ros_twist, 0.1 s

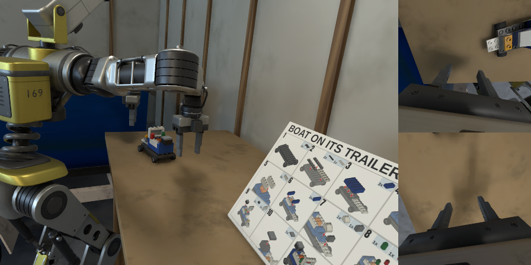R 231 -409 102, 0 0 -100, 88 -47 0, 60. L 413 -26 101, 0 0 -100, -85 -53 0, 60. Base. Camera -548 -814 419, 87 41 -27, 45 -89 9

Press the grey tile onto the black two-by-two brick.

finished: true
